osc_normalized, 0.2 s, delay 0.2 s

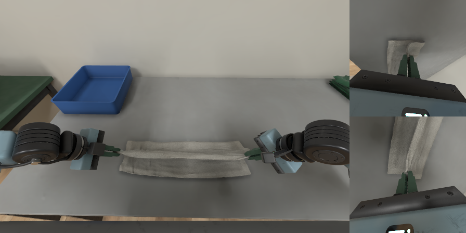R 394 -259 85, 29 27 -92, 77 49 39, 4. L 406 207 85, 32 -43 -84, 93 -4 37, 5. Base. Head 0 49. Camera 188 0 519, 66 0 -75, 0 -100 0

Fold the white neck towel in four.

[-0.047, 0.000, -0.062, 0.019, -0.010, -0.007, 1.00, -0.044, -0.001, -0.058, -0.017, -0.022, -0.007, 1.00, 0.000, 0.000, 0.000, 0.000, 0.000]
